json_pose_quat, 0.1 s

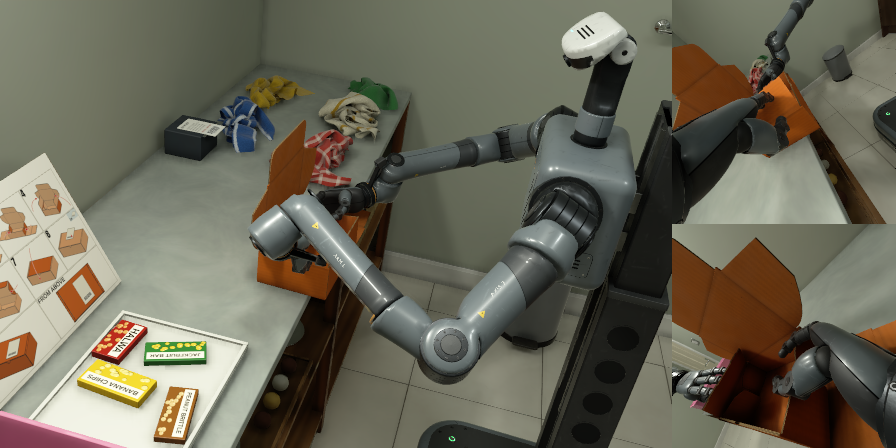R 554 -58 873, -4 100 -8, 99 3 -14, 68, tips 17 31 122, 26 78 124, 6 153 101, -22 145 96. L 532 219 885, 2 -15 -99, -7 99 -15, 54, tips 35 -77 99, 33 -143 96, 6 -152 102, -22 -144 97. Base. Camera 193 1368 1723, 20 -84 -51, -95 -29 11
{"right": {"position": [0.554, -0.058, 0.873], "rotation": [0.519, -0.546, -0.493, -0.435], "gripper": 0.068, "thumb": [0.017, 0.031, 0.122], "index": [0.026, 0.078, 0.124], "middle": [0.006, 0.153, 0.101], "ring": [-0.022, 0.145, 0.096]}, "left": {"position": [0.532, 0.219, 0.885], "rotation": [0.006, -0.035, 0.996, -0.077], "gripper": 0.054, "thumb": [0.035, -0.077, 0.099], "index": [0.033, -0.143, 0.096], "middle": [0.006, -0.152, 0.102], "ring": [-0.022, -0.144, 0.097]}, "base": [0.000, 0.000, 0.000]}

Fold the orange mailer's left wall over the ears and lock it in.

{"right": {"position": [0.554, -0.059, 0.860], "rotation": [0.527, -0.544, -0.489, -0.434], "gripper": 0.069, "thumb": [0.008, 0.031, 0.121], "index": [0.027, 0.080, 0.124], "ring": [-0.021, 0.144, 0.097]}, "left": {"position": [0.535, 0.219, 0.881], "rotation": [0.006, -0.035, 0.997, -0.072], "gripper": 0.050, "middle": [0.006, -0.144, 0.110]}, "base": [0.000, 0.000, -0.001]}
